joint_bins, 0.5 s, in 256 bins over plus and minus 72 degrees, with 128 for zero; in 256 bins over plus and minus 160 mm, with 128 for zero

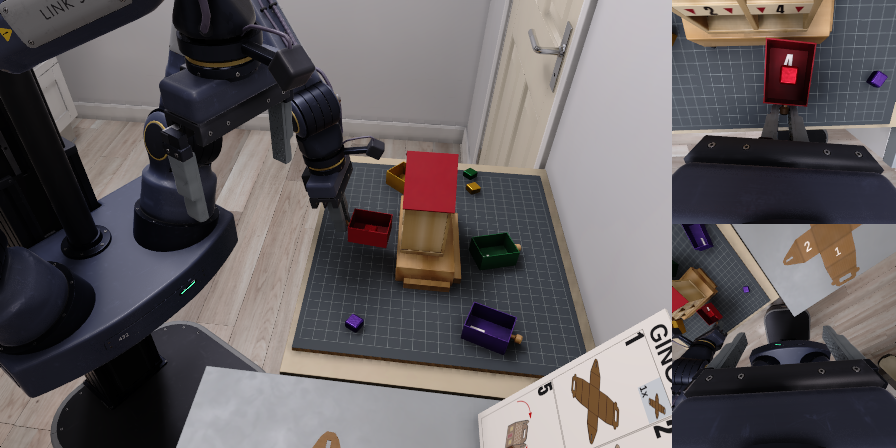R joints -45 37 -10 43 -11 112 34, 446 4 386, 0 0 -100, 0 -100 0, 110. L joints -1 5 -6 128 -38 40 43, 361 287 83, 19 8 -98, 39 -92 0, 13. Torso joints 439. Base. Camera 782 -276 700, -46 59 -66, 80 61 -1

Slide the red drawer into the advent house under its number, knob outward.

128 128 128 128 128 128 128 255 128 131 127 125 127 129 136 20 128 128 128 128
